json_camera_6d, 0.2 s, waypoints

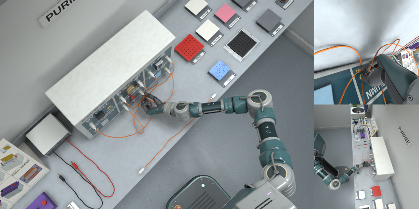R -55 -41 1482, -63 -72 30, -53 68 51, 0, tips 16 39 125, 21 55 125, 5 50 121, -10 40 66, -21 39 59. Base. Camera 1483, 1 -28 -96
{"arm": {"position": [-0.055, -0.041, 1.482], "rotation": [0.569, -0.155, 0.808, -0.533, 0.678, 0.506], "gripper": 0.000, "thumb": [0.016, 0.039, 0.125], "index": [0.021, 0.055, 0.125], "middle": [0.005, 0.050, 0.121], "ring": [-0.010, 0.040, 0.066], "little": [-0.021, 0.039, 0.059]}, "base": [0.000, 0.000, 0.000]}

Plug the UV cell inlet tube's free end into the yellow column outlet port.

{"arm": {"position": [-0.059, -0.048, 1.484], "rotation": [0.572, -0.154, 0.806, -0.535, 0.674, 0.509], "gripper": 0.007, "thumb": [0.015, 0.038, 0.124], "index": [0.022, 0.054, 0.125], "middle": [0.003, 0.060, 0.126], "ring": [-0.010, 0.040, 0.066], "little": [-0.021, 0.040, 0.059]}, "base": [0.000, 0.000, 0.000]}
